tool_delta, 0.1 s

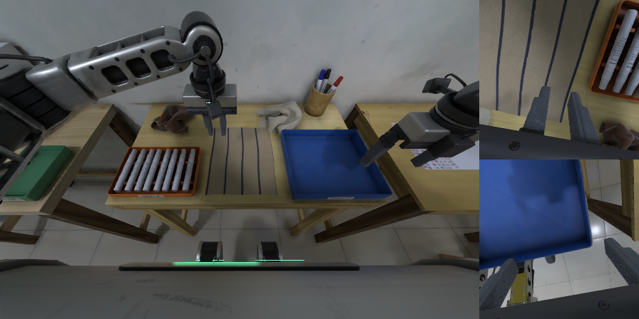R 347 303 199, 0 100 0, 100 0 0, 110. L -61 316 308, 0 100 0, -100 0 0, 24. Base. Head 0 56. Camera 441, 0 83 56, 100 0 0

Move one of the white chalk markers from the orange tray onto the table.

L521531518500501500500 B500500500 E499499
